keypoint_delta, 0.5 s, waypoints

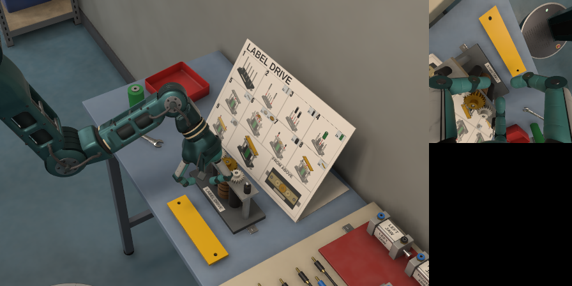R -23 1114 907, 1 100 0, -88 1 48, 39, tips 0 -28 137, 24 14 137, -24 14 137. Base. Camera 1263, 0 74 68, 100 -1 0

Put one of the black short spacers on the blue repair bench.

R511459603489501507510500495t500502499i494497499m507497499 B500500500
